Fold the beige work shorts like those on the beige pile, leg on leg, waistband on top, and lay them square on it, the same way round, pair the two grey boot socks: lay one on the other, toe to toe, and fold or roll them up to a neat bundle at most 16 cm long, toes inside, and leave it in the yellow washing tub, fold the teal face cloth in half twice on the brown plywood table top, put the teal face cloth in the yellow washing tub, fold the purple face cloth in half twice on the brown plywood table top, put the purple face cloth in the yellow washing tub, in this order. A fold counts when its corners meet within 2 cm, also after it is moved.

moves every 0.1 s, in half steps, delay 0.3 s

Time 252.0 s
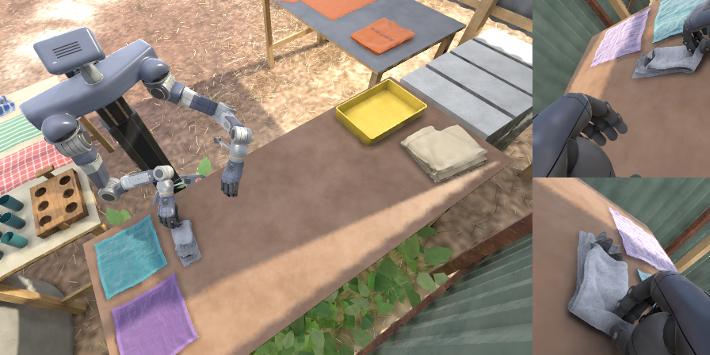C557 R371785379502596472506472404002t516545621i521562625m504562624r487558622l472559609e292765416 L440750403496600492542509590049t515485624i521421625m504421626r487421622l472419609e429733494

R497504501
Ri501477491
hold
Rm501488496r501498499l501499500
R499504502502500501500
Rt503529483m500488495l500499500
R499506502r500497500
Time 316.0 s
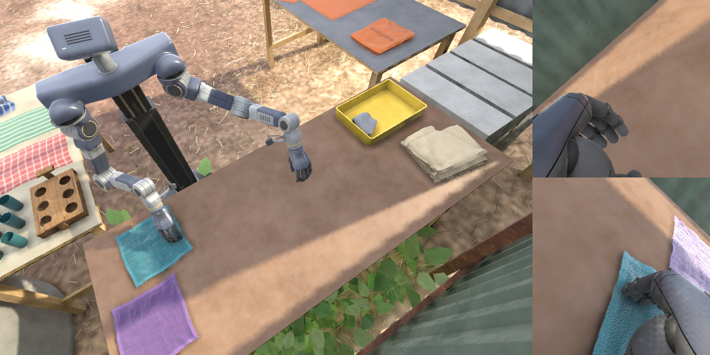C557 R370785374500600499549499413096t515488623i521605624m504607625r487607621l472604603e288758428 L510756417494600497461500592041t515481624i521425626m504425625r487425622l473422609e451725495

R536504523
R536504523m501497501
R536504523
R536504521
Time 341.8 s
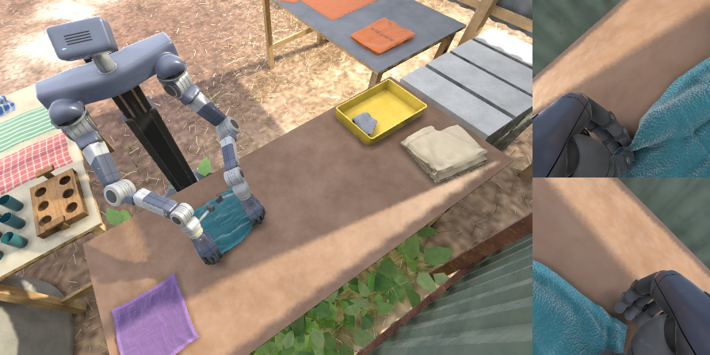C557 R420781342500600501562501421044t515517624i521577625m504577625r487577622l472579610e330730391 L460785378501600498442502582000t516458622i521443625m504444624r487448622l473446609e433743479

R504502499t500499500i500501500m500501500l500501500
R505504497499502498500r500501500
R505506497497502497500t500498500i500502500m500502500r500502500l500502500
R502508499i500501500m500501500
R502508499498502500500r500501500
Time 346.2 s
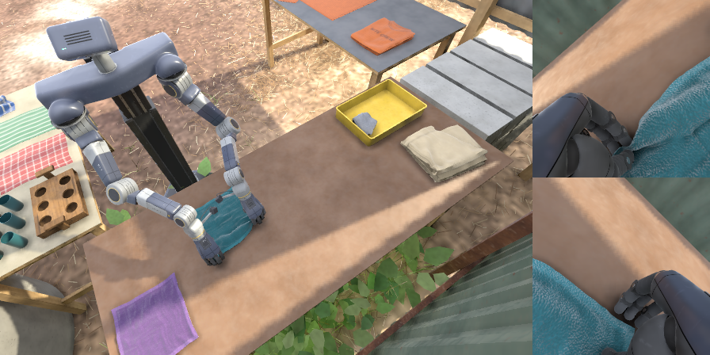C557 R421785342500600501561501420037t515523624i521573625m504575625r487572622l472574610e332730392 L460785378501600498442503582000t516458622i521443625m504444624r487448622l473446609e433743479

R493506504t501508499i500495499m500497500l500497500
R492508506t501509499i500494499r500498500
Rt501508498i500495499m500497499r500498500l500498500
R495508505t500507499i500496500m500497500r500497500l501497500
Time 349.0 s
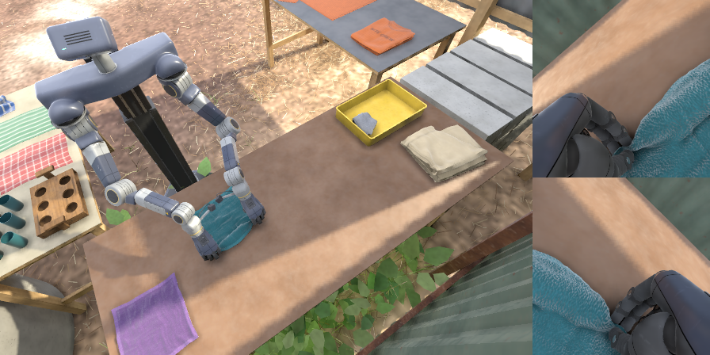C557 R419785345500600500561500420002t516542622i521560625m504559625r488555622l472557610e328733393 L460785378501600498442502582000t516458622i521443625m504444624r487448622l473446609e433743479

Rm500497499
Ri500492497
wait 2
R495500503 L497500503t500492497
R493494504 L497494505m501502499
R493486504 L497486505
R495478505 L495478505
R497474505 L495474503
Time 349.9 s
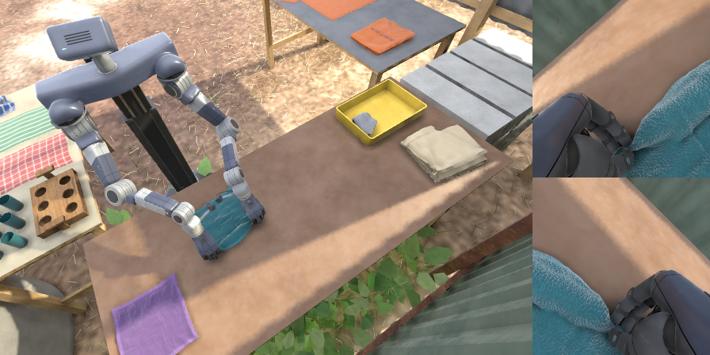C557 R419785346500600501560501420002t516542622i521559625m504558625r488554622l472556610e328733393 L460785379501600498442502582000t516458622i521443625m504444624r487448622l473446609e433743479

R497474505 L497476503
R495476505 L497476503
R495478503 L497476505
R495480503 L495480503
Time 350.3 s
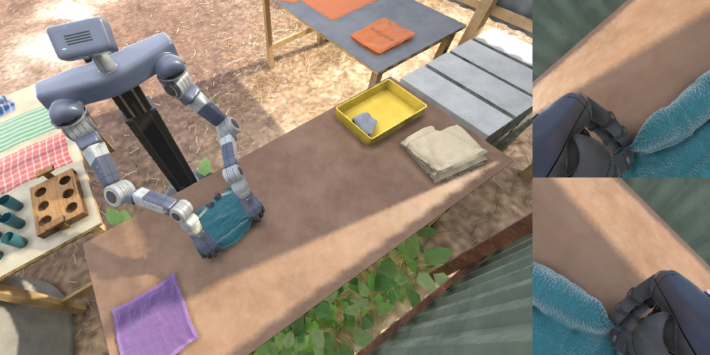C557 R418781346500600501561501420002t516542622i521559625m504558625r488554622l472556610e327733393 L459781379501600498442502582000t516458622i521443625m504444624r487448622l473446609e433742479

R497484503 L497486503
L498492501
hold
hold
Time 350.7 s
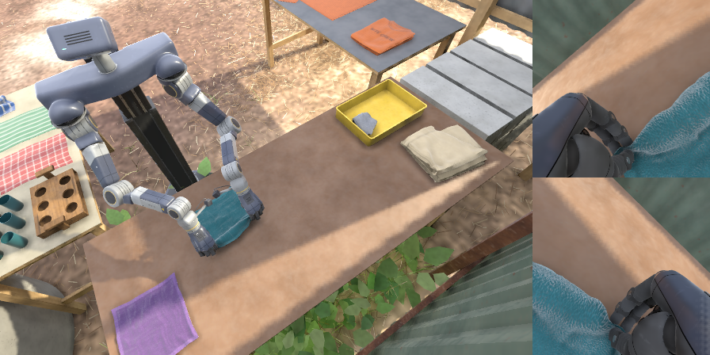C557 R418776347500600501561501420002t515542622i521559625m504558625r488554622l472556610e327733392 L459777380501600498442502582000t516458622i521443625m504444624r487448622l473446609e434742479

R497498503 L496496501
R495496505 L495494503
R492492506498500500500 L494492507498500500500
R492490508497500497500 L491490510
R489488514 L489486514497500497500
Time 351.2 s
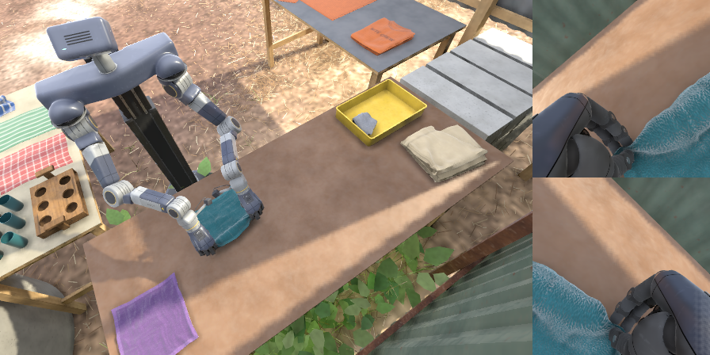C557 R417776347500600501561501420002t515542622i521559625m504558625r488554622l472556610e326733392 L459776380501600498442502582000t516458622i521443625m504444624r487448622l473446609e434742479

R486484515497500497500 L488484516
R486482517497500497500 L486484517497500497500
R483486521497500497500 L485484519497500497500
R483486521497500497500 L483486521497500497500
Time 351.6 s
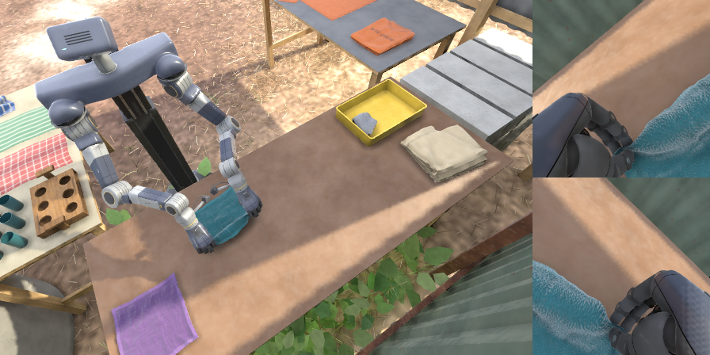C557 R416773349502600498561498420002t515542622i521559625m504558625r488554622l472556610e323735393 L457773382502600496442504582000t516458622i521443625m504444624r487448622l473446609e433743482

R483486521497500497500 L483486521497500497500e492510519
R483488521495500497500 L482488523495500497500e491510520
R482490523493498496500 L482488523495500495500
R482488525493498494500 L480488522495498495500
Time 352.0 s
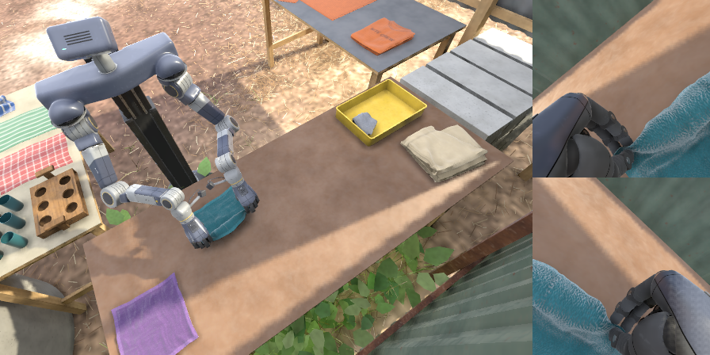C557 R413770354504600496560494421002t515542622i521559625m504558625r488554622l472556610e319739394 L454770386504600493442508581000t516458622i521443625m504444624r487448622l473446609e430746486

R480488524495500495500e477514509 L482490525495498497500
R480492524495500497500 L480492524495500497500
R480494524495500497500 L480494524495500497500
R482496525495500495500 L482496525495500495500
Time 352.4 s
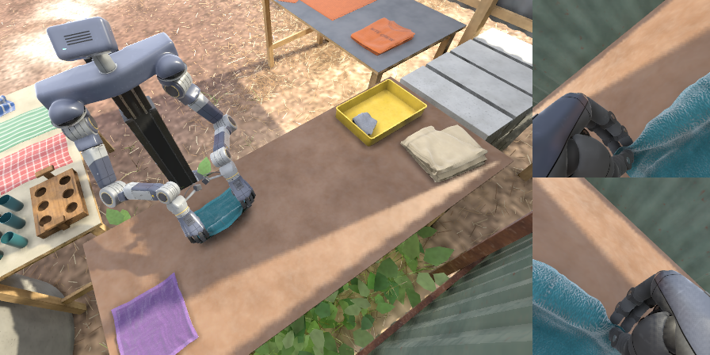C557 R409768358508599491561488421002t515542622i521559625m504558625r488554622l472556610e314743397 L450768391507599489442513580000t516458622i521443625m504444624r487448622l473446609e426750491

R480498522495498495500 L482498525495500495500
R480502524495498497500 L480502524495500497500
R482504525493500496500 L480506522495498497500
R482508525493500494500 L482508523495498497500
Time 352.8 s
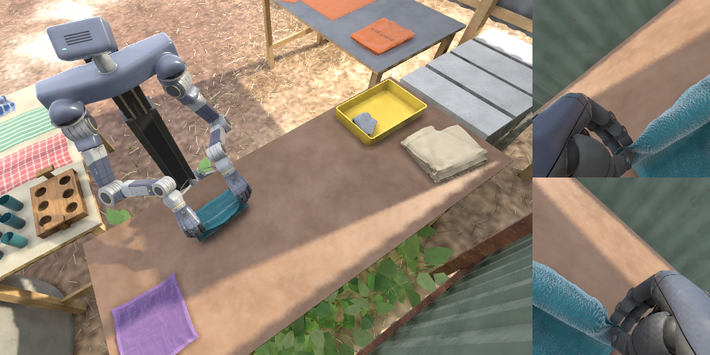C557 R406767363511599487560483422002t516542622i521559625m504558625r488554622l472556610e311746400 L447767395510598485442518580000t516458622i521443625m504444624r487448622l473446609e420753495

R480512524495500495500 L482512525495500495500
R480514524495500497500 L482514525495500495500
R482514523495498497500 L480514522495500497500
R482516523495498495500 L482516523495500497500
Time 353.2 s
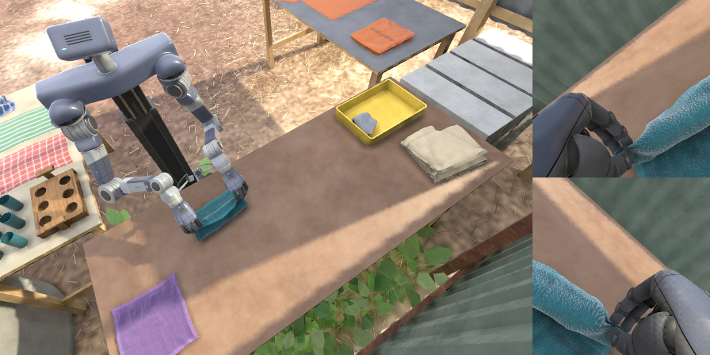C557 R402768367514597483560478423002t516542622i521559625m504558625r488554622l472556610e306751407 L443768400513597481442523578000t516458622i521443625m504444624r487448622l473446609e408757500

R483518521493500494500 L483516521495500495500
R485518521495500497500 L483514519495498497500e386488479
R485516519497500497500 L485516519497498497500e404482481
R486516517497500497500 L487518520497500497500
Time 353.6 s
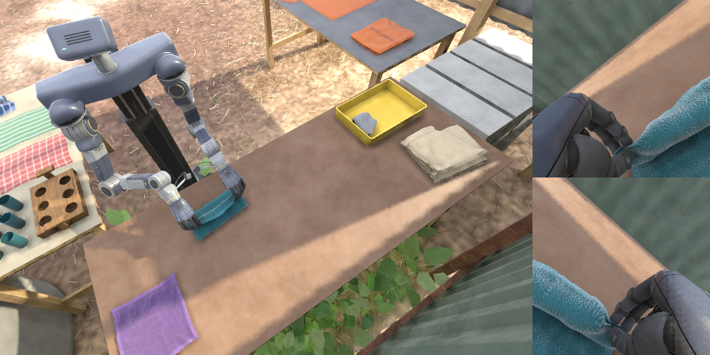C557 R398772372518596479560473425001t516542622i521559625m504558625r488554622l472556610e301755416 L440772405516596477443528577000t516458622i521443625m504444624r487448622l473446609e387760501

R488518518497500497500 L488518518497500497500
R488518518497500497500 L488518518
R490516516496500499500 L490518516499500498500
R491514512496500499500 L491514512499500498500
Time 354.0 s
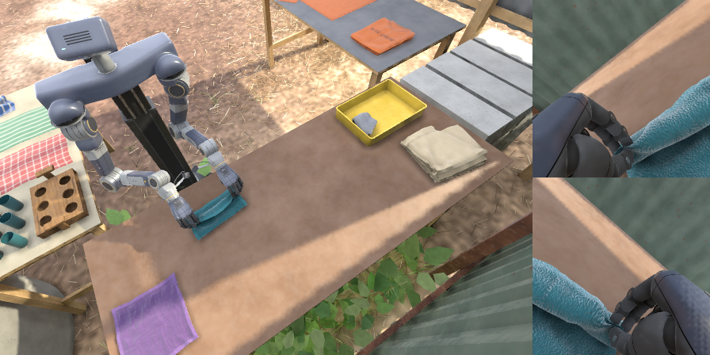C557 R395776376520595476559468426001t516542622i521559625m504558625r488554622l472556610e296759428 L437776409519595474443532576000t516458622i521443625m504444624r487448622l473446609e362755498

R494512509 L494512509
R495508505 L496508507498500500500
R497504503 L497504503
hold
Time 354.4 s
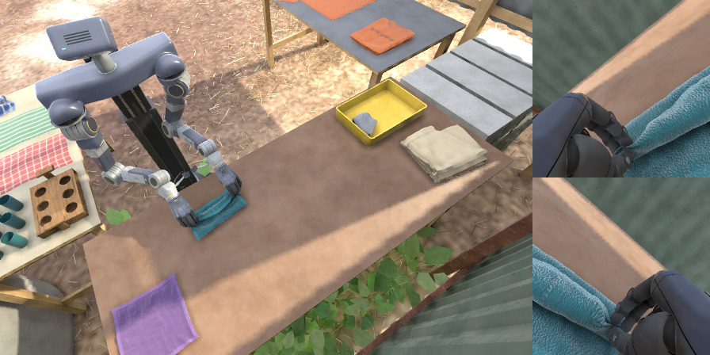C557 R393779379521594473559466427001t516542622i521559625m504558625r488554622l472556610e295760436 L435779411520594474444533576000t516458622i521443625m504444624r487448622l473446609e357753499

R500500502
hold
hold
hold
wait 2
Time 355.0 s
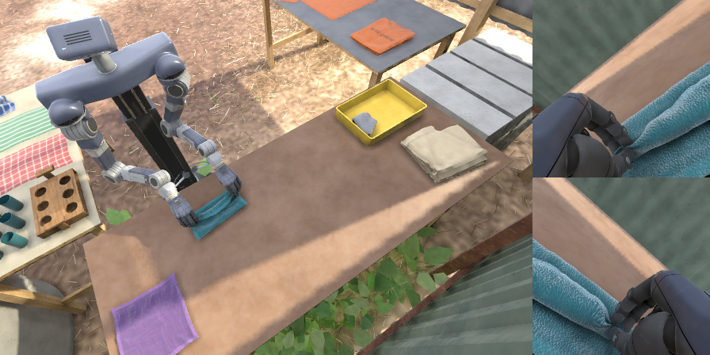C557 R393780379521594473559466426001t516542622i521559625m504558625r488554622l472556610e294760437 L435780411520594473444534575000t516458622i521443625m504444624r487448622l473446609e356753499

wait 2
L500500502
R500500500
R500502500502500500500 L500502502502500500500
R500502498504498501500 L500502502503500503500
R503502497503498503500 L500502500505500503500
R503502497505500505500 L500504500505500503500
R502504499507500506500e502494464 L500504502505500505500
R500502498507500506500 L500504502507498506500
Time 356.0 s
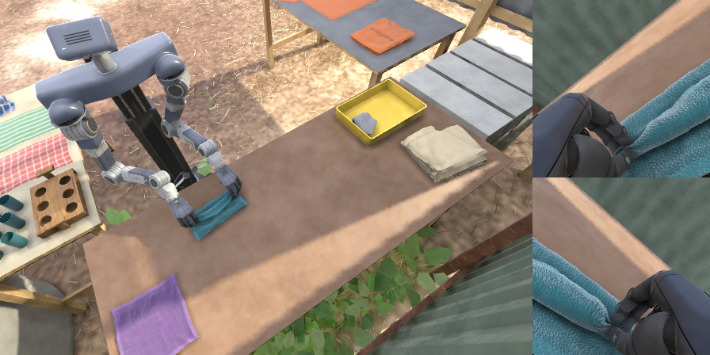C557 R394781378520595476560468426001t516542622i521559625m504558625r488554622l472556610e295759435 L435781412519595475443531576000t516458622i521443625m504444624r487448622l473446609e357753499

R500502498505500505500 L500502502507500504500
R500502500505500503500 L500502502505500503500
R500500502507500504500t501507498 L500500502505500505500t500495499i500507498m500502500r500498500l500499500
R499500504507500506500 L497500503507500506500t499503501i500501499m500499500r500494500l500495500
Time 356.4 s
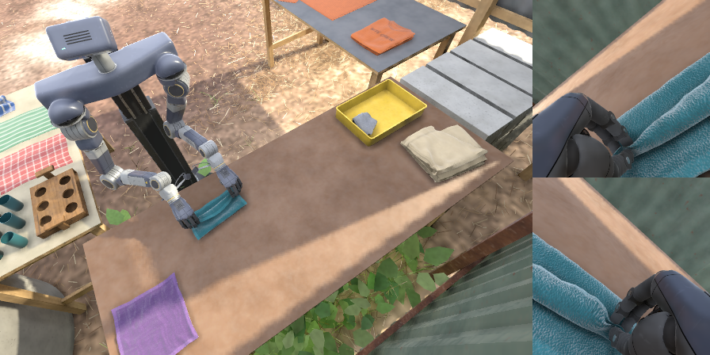C557 R394782378516597480561474425001t516542622i521559625m504558625r488554622l472556610e295758429 L435782412516597479442526577000t516458622i521443625m504444624r487448622l473446609e359754498

R500500502505500505500t500503499i500494499m500499500r500501500l500501500 L497500503507500504500t499508502i500498500m500497501r500492500l500494500e512506495
R497500503505500503500t500495501i500499500m500502501r500505500l500505500 L497500503505500503500t499510502i500496500m500495501r500492500l500493500
R497498503505500503500t499491502i500502500m500503501r500508500l500506500 L497500503505500505500t500509501i500496500m500496500l500494500
R497498505505498505500t499490502i500504500m500504500r500507500l500507500 L497498505505500505500t500505500i500497500m500497500r500496500l500495500
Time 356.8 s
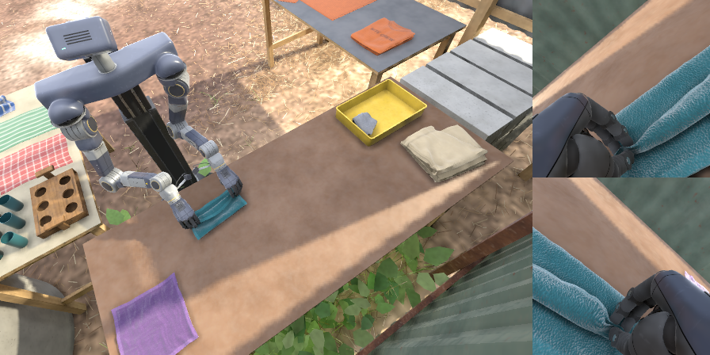C557 R394782378513598484561480424002t516542623i521559625m504558625r488554622l472556610e297758425 L434782412512598484441520578002t515459623i521442625m504443625r487445622l473443609e363755498

R497500505505500505500i500504500 L497500505505500503500
R495500505505500503500t500496500i500503500m500502500r500502500l500503500 L497500505505500503500i500498500m500498500l500498500
R495500505507500506500 L496500507507500506500
R494498507507500506500m500501500r500502500l500502500 L494498509507500506500t500501500r500499500l500499500
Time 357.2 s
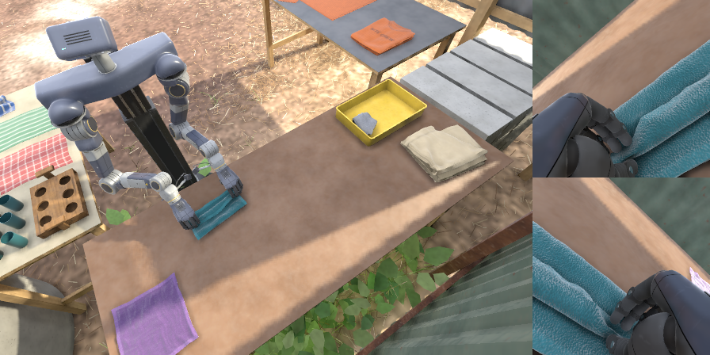C557 R393782379510599488563485424014t515533625i521561625m504562625r488562622l472563610e297757422 L434782413509599488440515579016t515469624i521438625m504438625r487437622l473435609e366756497

R492500508505500505500i500501500 L493498511505500503500
R491500510505500503500t500499500m500501500 L493500513505500503500t500501500i500499500m500499500r500499500l500499500
R489498512507500504500 L491500512507500506500
R489498510507500506500t500498500i500501500m500501500r500501500l500501500 L491500512507500506500t500501500i500499500m500499500r500499500l500499500
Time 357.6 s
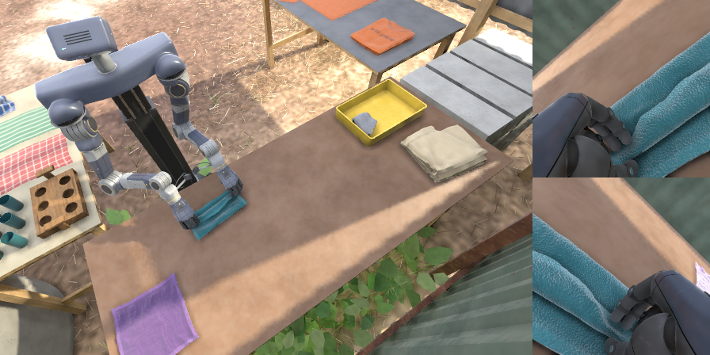C557 R392783380506600493563491423018t515530624i521563625m504563625r488564622l472566610e298756420 L433783414505600493440509580018t515470624i521437625m504437625r487436622l472434609e369757497

R491500510505500505500m500501500 L493500513507500506500
R491500510505500505500i500501500m500501500r500501500 L493500513505500505500t500501500i500499500m500499500r500499500l500499500
R489500512505500505500 L491498512505500503500t500501500
R487498513505500503500i500501500m500501500r500501500l501501500 L489498514505500503500t500501500m500499500r500499500l500499500
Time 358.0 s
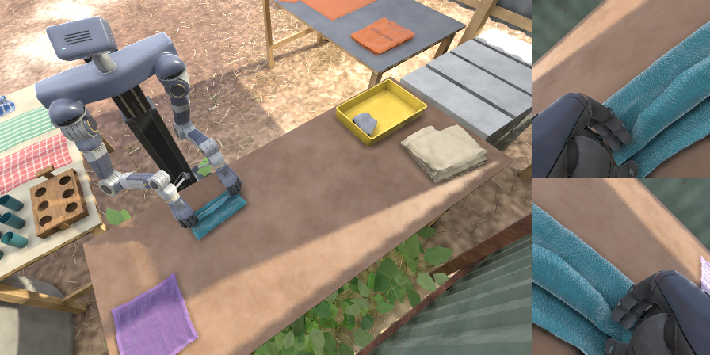C557 R390783382502600498563497422020t515529624i521564625m504564625r487565622l472567610e299756419 L431783417502600498440503580020t515471624i521436625m504436625r487435622l472433609e371758497

R486498515505500503500 L488498516503500503500
R486498515503500503500t501499500i500501500m500501500r500501500 L488498518503500503500t500501500i500499500m500499500r500499500l500499500
R488498516503500503500 L488498516505500503500
R489498514505500503500t500498500i500501500m500501500r500501500l500501500 L490498514505500503500t500501500i500499500m500499500r500499500l500499500
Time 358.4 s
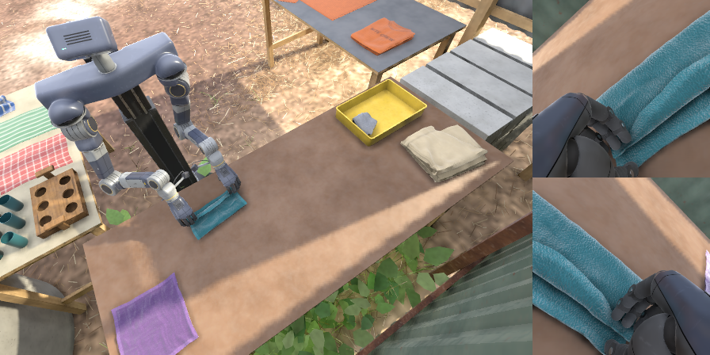C557 R387783385499600502563502422022t515529624i521565625m504566625r487566622l473568610e298757420 L429783420498600502440498580022t515472624i521435625m504434625r487434622l472432609e370757497

R491498512505500505500t500499500 L491498512503500503500t500501500
R493498511t500499500i500501500m500501500r500501500l500502500 L491498510503500503500t500502500i500499500m500499500r500499500l500499500
R494494509501500502500m500501500 L494494509503500503500
R494488507502500500500t500499500i500502500m500502500r500501500 L496488507i500498500m500499500r500499500l500498500
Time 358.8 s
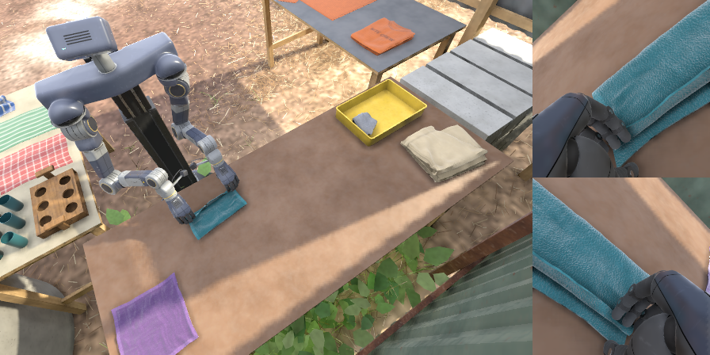C557 R385782388497600505563506423025t515527624i521566625m504566625r487567622l473569610e298757422 L427782423496600505440494580024t515472624i521434625m504433625r487433622l472431609e368757497

R495480505t500499500m500501500 L496482507e503502497
R497476505t500498500m500501500r500501500l500501500 L495476505t500501500m500499500r500498500e509502498
R497472505r500501500 L495472505m500499500
R497470503i500501500m500501500r500501500l500501500 L497470503t500501500i500499500m500499500l500499500
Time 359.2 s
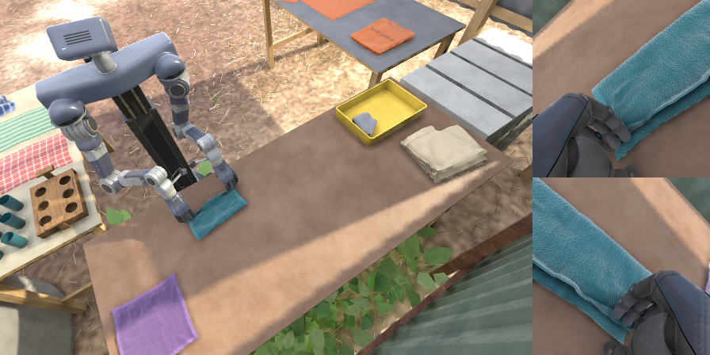C557 R384781390495600507563508423027t515526624i521568625m504568625r487568622l473570610e298757421 L426781424495600507440492579027t515474624i521432625m504432625r487432622l472430609e368757497

R500474502e506492475 L499474504
R500478502 L500478502
R498484501 L500486502
R500492502 L499492504
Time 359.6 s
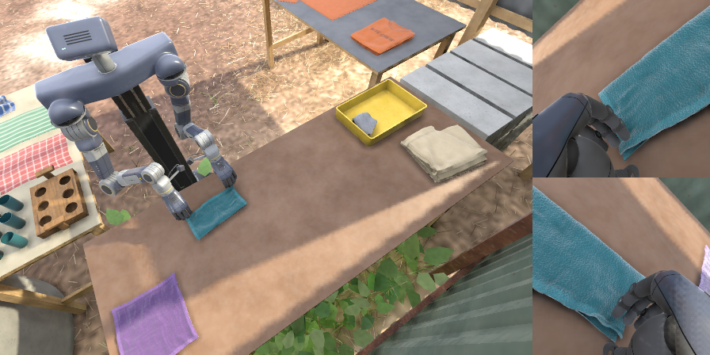C557 R384775390495600506563508423029t515525624i521569625m504569625r487569622l473571610e299756419 L425775425495600507440492579028t514475624i521431625m504431625r487430622l472429609e372758498

R500496502
L498498501
hold
hold
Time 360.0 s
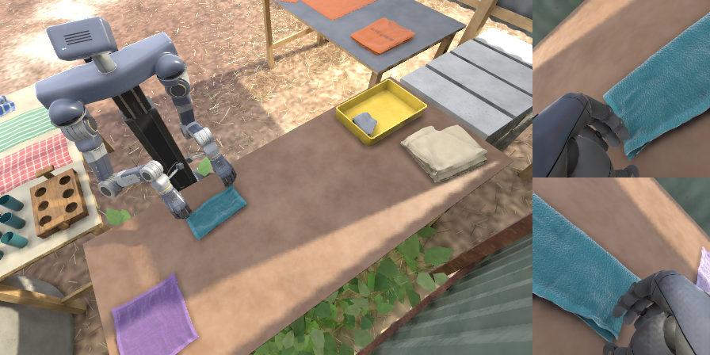C557 R384772390495600507563508423030t515525624i521569625m504569625r487569622l473571610e300755416 L425772425495600507440492579029t514475624i521431625m504431625r487430622l472428609e378759499

R500498502500498500500l500501500 L503498503500502500500t501501500m500499500
R501496502500494500500t500499500m500501500r500501500 L507496506500504500500r500499500l500499500
R505494503500490500500 L514494510498508500500t500501500
R509494504500486500500t500498500i500501500r500501500l500501500 L522490511496512499500t500501500i500499500m500499500
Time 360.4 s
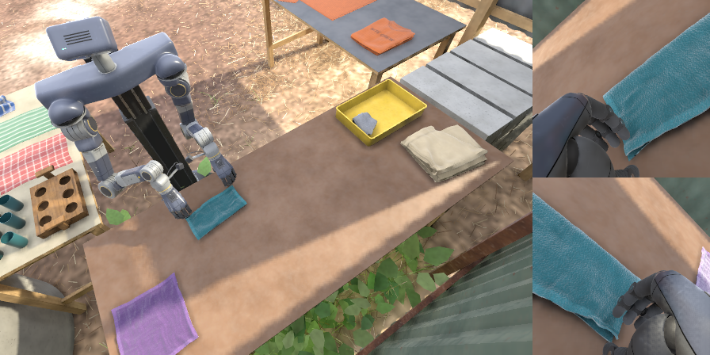C557 R384772390495600507563508423030t515525624i521569625m504569625r487569622l473571610e300755416 L425772425495600507440492580029t515475624i521431625m504431625r487430622l472428609e378759499

R513494505500480500500t500499500 L529486515496516499500
R517492508500476500500t500499500i500502500m500501500r500501500l500502500 L537486519496520499500t500502500i500498500m500498500r500499500l500498500
R520490509500474500500t500499500 L542484520496524501500
R524490510500470498500t500498500m500502500r500502500 L546484521496524501500t500502500i500498500r500498500
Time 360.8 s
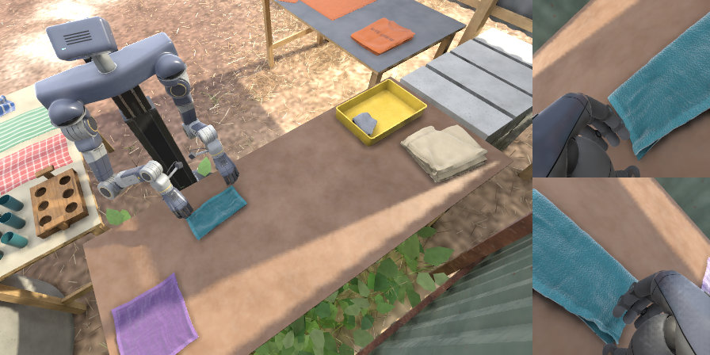C557 R386771391494600506571508430032t515523624i521570625m504570625r487571622l473573610e301754413 L430770427496600505447493585031t515476624i521430625m504430625r487429622l472428609e384760500

R526492512499468498500 L549482520496524501500m500499500e577490532
R526494512499470498500i500501500m500502500r500502500l500501500 L547482519496524501500t500502500m500499500r500498500l500498500e574484534
R528494513500470500500 L547484519494526499500m500499500e567482530
R530496513500470500500t500498500i499502500r500501500l500502500 L547486519494526499500t500502500i500498500m500498500r500498500
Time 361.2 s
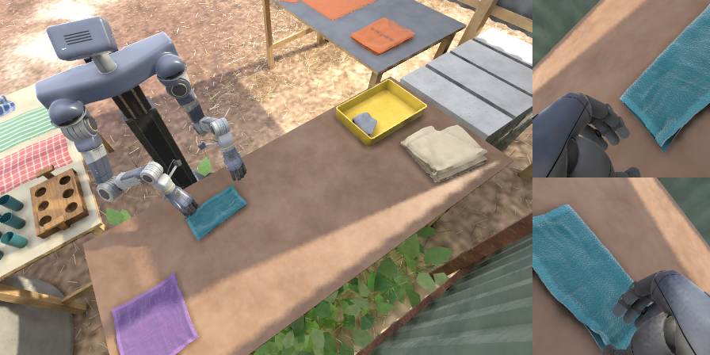C557 R391769393494600504585508448035t515522624i521571625m504572625r487572622l473574610e303752409 L440767431496600503464496593035t515478624i521428625m504428625r487427622l472426609e398759505

R530496513500470498500 L545486517496526501500
R529496515500470498500i500502500m500501500r500501500l500502500 L546486515496524501500l500499500
R529496515500468500500 L546486515494524501500t500501500m500499500
R531498516500468500500t501499500m500502500r500502500 L544488514494526501500t500501500i499499500r500499499l501498500
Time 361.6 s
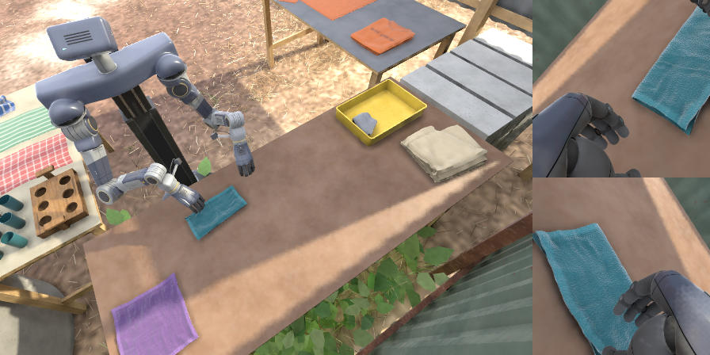C557 R397768395493600503594508466037t515521624i521573625m504573625r487574622l473575610e305749405 L450764434497600500480499598038t515480624i521427625m504426625r487426622l472424609e409756510

R533500516500470498500 L544488514494526499500
R535500518500470498500t500498500i500501500l500501500 L546488515494524499500t500502500i500499500m500499500l500499500
R537500519500470498500e530474478 L546488513496524499500
R539502519500470498500i500501500m500501500r500501500l500502500 L546490513496526499500i500499500m500499500r501499500l500499500
